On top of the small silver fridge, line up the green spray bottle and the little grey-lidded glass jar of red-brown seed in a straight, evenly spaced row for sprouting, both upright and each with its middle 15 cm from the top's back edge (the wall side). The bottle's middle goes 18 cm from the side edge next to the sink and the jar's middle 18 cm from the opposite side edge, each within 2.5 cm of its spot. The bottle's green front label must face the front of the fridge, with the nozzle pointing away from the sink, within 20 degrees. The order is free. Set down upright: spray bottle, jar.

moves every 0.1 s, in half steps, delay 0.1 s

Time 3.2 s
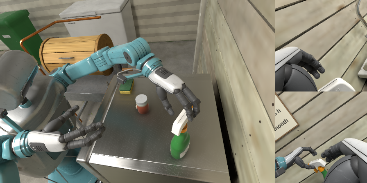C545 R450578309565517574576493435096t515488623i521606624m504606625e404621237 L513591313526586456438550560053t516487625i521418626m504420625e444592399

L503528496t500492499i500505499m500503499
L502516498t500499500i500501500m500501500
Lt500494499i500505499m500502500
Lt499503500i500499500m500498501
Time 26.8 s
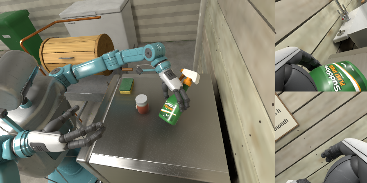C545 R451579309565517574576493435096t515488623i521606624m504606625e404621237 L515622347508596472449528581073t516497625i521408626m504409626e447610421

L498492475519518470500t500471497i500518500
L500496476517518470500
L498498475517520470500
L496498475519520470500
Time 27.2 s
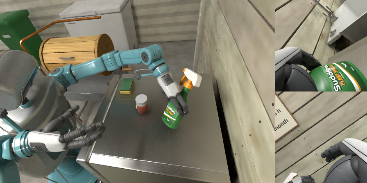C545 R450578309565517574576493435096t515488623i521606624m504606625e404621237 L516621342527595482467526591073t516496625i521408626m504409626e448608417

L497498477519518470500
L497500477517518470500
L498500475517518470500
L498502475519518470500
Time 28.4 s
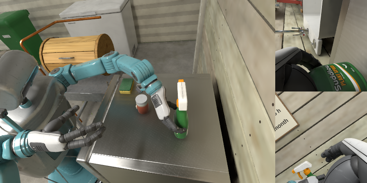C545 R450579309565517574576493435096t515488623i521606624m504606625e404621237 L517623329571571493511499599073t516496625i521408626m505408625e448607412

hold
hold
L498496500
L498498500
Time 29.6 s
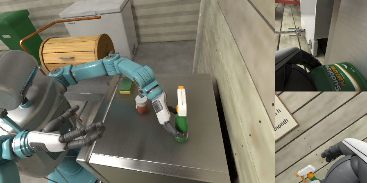C545 R450578309565517574576493435096t515488623i521606624m504606625e404621237 L517630329570571493511499599073t516496625i521408626m505408625e449611413

hold
hold
L500502500t500478499i499514500m500508499
Lt500493500i500505500m500503500
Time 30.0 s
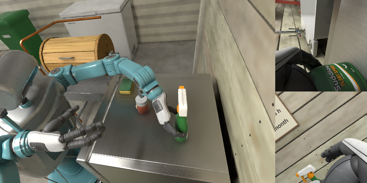C545 R450578309565517574576493435096t515488623i521606624m504606625e404621237 L517630329570571493511499599073t515496625i521408626m505408625e449611413

Lt500501500i500499500m500499500
Lt500501500i500499500m500498500
Lt500501500i500498500m500498500
Lt500501500i500497500m500497500
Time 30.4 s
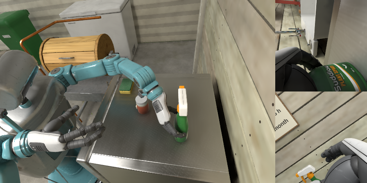C545 R450578309565517574576493435096t515488623i521606624m504606625e404621237 L517630329570571492511499599078t515499624i521407626m504407625e449611413

Lt500506500i500494500m500494500
L496496499t500511499i500490499m500489500
L479482503m500492500
L458464508
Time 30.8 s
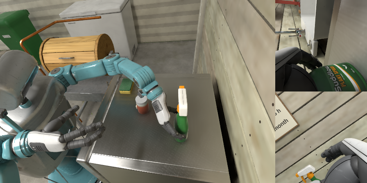C545 R450579309565517574576493435096t515488623i521606624m504606625e404621237 L516629329570571493511499599094t515507624i521398625m504398626e449611413

L437444515500500502500m500499500
L427434526497500506500e486462551
L430440550494498511500
L435452573493498519500
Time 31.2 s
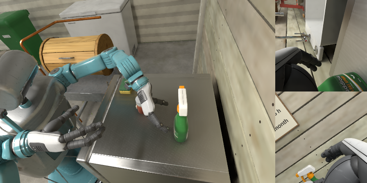C545 R450578309565517574576493435096t515488623i521606624m504606625e404621237 L503617333568572492511501599096t515511623i521396625m504396626e447606420

L437472586493498523500
L436490590493496523500
L436504592493496523500
L436512592491498523500
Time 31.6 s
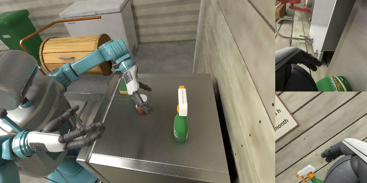C545 R450578309565517574576493435096t515488623i521606624m504606625e403621236 L488613351557581489508508599096t515511623i521396625m504396626e442605438

L438516588491498523500e449516585
L443516583493498521500
L454512566495498518500
L467508548496498514500
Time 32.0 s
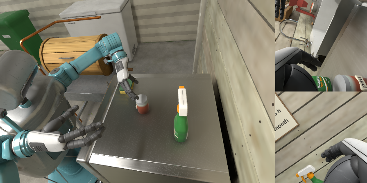C545 R450578309565517574576493435096t515488623i521606624m504606625e403621237 L475616369545588484505515599096t515511623i521396625m504396626e431609456

L482504524
hold
L500502502
hold
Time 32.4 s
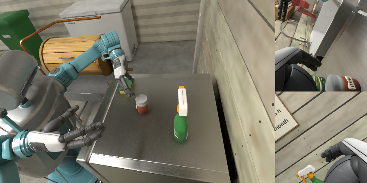C545 R450578309565517574576493435096t515488623i521606624m504606625e404621237 L472617374541590483503517599096t515511623i521396625m504396626e427610461

L502502498t500494501i500506501m500502500
L515508480t500491501i500508501m500508500
L530518464m500510500
L534538459t500495500i500505500m500504500
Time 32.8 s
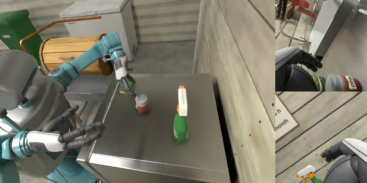C545 R450578309565517574576493435096t515488623i521606624m504606625e404621237 L473618372541590484503517599091t516506624i521401625m504399626e428610460

L532554464t499497500i500504500m500504500
L524562477t500494501m500501500
L514558490t500499500i500501500
L507546497m500501500
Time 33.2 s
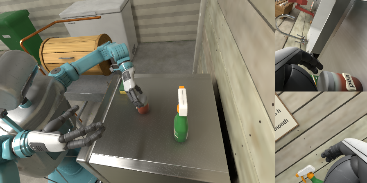C545 R450578309565517574576493435096t515488623i521606624m504606625e404621237 L479628365541590484503516599079t515500625i521407626m504405626e432614455

L504532499
L502516500
L500506500
hold
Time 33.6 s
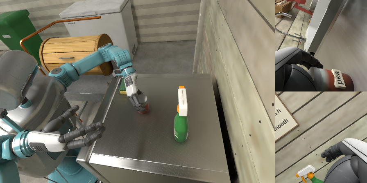C545 R450578309565517574576493435096t515488623i521606624m504606625e404621237 L481635365541590484503517599078t515500624i521407626m504406626e432618456

hold
Lt500497500i500502500m500502500
Lt500495500i500504500m500505500
Li500504500
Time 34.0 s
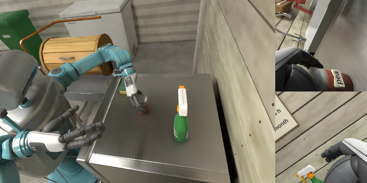C545 R450578309565517574576493435096t515488623i521606624m504606625e404621237 L481636365541590484503517599076t515498624i521408626m504407626e432618456

Lt500495500i500504500m500505500
Lt500495500i500504500m500505500
Lt500495500i500504500m500505500
Lt500496500i500505500m500505500
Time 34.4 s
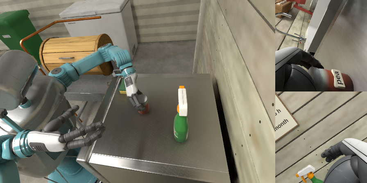C545 R450578309565517574576493435096t515488623i521606624m504606625e404621237 L481636365541590484503517599064t515493624i521413625m504414626e432618456

Lt500496500i500505500m500505500
Lt500496500i500505500m500505500
Lt500496500i500505500m500505500
Lt500496500i500505500m500500499
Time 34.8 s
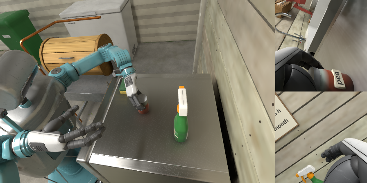C545 R450578309565517574576493435096t515488623i521606624m504606625e404621237 L481636364541590484503517599054t516488624i521419625m504419626e432618456

Lt500501500i500505500
Lt500496500i500502500m500502500
Lt500489499i500506499m500505500
Lt501481497i500510498m500508499
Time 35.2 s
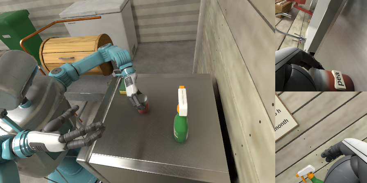C545 R450578309565517574576493435096t515488623i521606624m504606625e404621237 L481636364541590484503517599052t515488624i521421626m504420625e432618456

Lt501481497i500511498
L500498500t502480497i499512498m500508498e497492504
L500488500i499513498
L500478500
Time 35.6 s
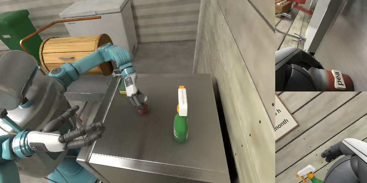C545 R450578309565517574576493435096t515488623i521606624m504606625e404621237 L481636364541590484503517599049t515486624i521422625m504421625e432617456

L500466500
L500464500
L500474500
hold
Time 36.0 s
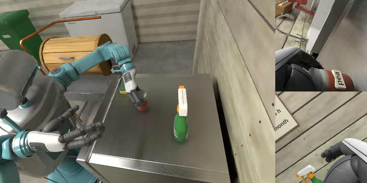C545 R450578309565517574576493435096t515488623i521606624m504606625e404621237 L481629365541590484503517599049t516486624i521422625m504422625e433615455

hold
hold
L516488504500496500500
L533476511500488500500
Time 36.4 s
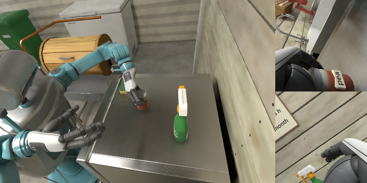C545 R450578309565517574576493435096t515488623i521606624m504606625e404621237 L481628365541590484503517599049t516486624i521422625m504422625e433614455

L556472516500480500500
L573476523500474500500
L589486527500470500500
L597494529500466500500e516484474
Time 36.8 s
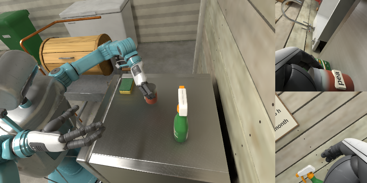C545 R450578309565517574576493435096t515488623i521606624m504606625e404621237 L494623369543590490487517598049t516486624i521422625m504422625e435612451

L599498529500464500500
L599500529502464498500
L591502528502468498500
L579508524500472498500
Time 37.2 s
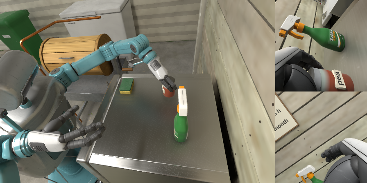C545 R450578309565517574576493435096t515488623i521606624m504606625e404621237 L516623376543590502463516591049t516486624i521422625m504422625e439609444

L558526519500480498500
L537542512500488498500
L521546507
L512542502
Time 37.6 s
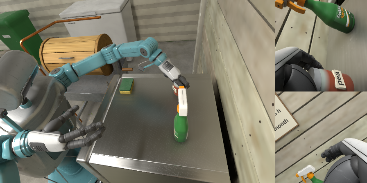C545 R450578309565517574576493435096t515488623i521606624m504606625e404621237 L527629379543590508451516586049t516486624i521422625m504422625e442611439

L504532501t500480497m500507499
L502522500
hold
L500502500
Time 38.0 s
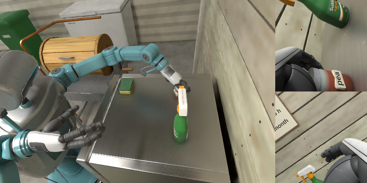C545 R450578309565517574576493435096t515488623i521606624m504606625e404621237 L528636380543590508451516586049t515486624i521422625m504422625e442614439

hold
hold
L500502502t501490499i500506499m500504499
Lt501500500i500501500m500501500
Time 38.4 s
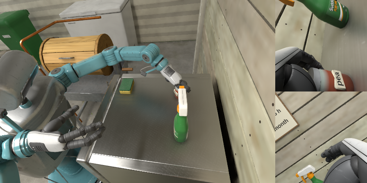C545 R450578309565517574576493435096t515488623i521606624m504606625e404621237 L528636380543590508451516586049t515486624i521422625m504422625e442614439

Lt500501500i500499500m500499500
Lt500502500i500499500m500498500
Lt500502500i500498500m500498500
Lt500502500i500497500m500497500
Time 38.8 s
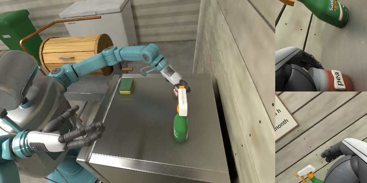C545 R450578309565517574576493435096t515488623i521606624m504606625e404621237 L528636380543590508451516586053t515488624i521420625m504420625e442614439

Lt500507500i500491500m500492500
Lt500511500i500488500m500488500
hold
hold
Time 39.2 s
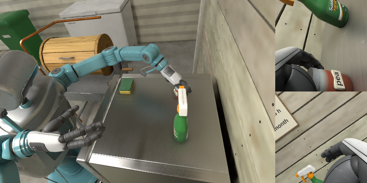C545 R450578309565517574576493435096t515488623i521606624m504606625e404621237 L528636380543590508451516586071t515496625i521410625m504410625e442615439

hold
hold
L500488500e500486498
L500468500
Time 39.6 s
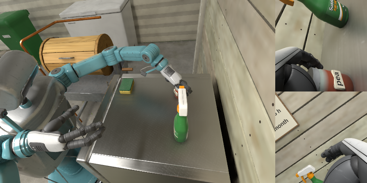C545 R450578309565517574576493435096t515488623i521606624m504606625e404621237 L528636380543590508451516586078t515500624i521407625m504407625e442615439

L500446500
L498426498
L486420502
L463424507
